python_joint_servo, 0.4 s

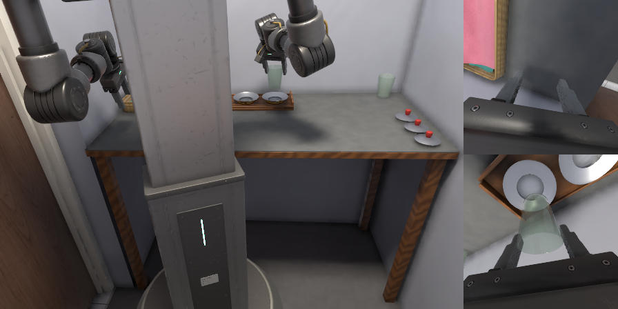R joints -4 19 1 105 7 -80 39, 458 -445 135, 35 -32 -88, 67 75 -1, 66. L joints -10 1 -17 115 6 -86 80, 397 149 132, 32 -13 -94, -88 34 -34, 61. Torso joints 946. Base. Camera -698 55 511, 83 -21 -52, -28 -96 -5
right.servo_j([-0.069, 0.329, 0.010, 1.824, 0.118, -1.404, 0.680])
right.gripper.move(0.066)
left.servo_j([-0.167, 0.016, -0.302, 2.012, 0.101, -1.500, 1.391])
left.gripper.move(0.061)
torso.move(0.946)
base.move(0.000, 0.000, 0.000)

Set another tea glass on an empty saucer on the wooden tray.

right.servo_j([0.052, 0.446, -0.407, 1.818, 0.280, -1.490, 0.909])
right.gripper.move(0.062)
left.servo_j([-0.168, 0.015, -0.301, 2.013, 0.101, -1.500, 1.391])
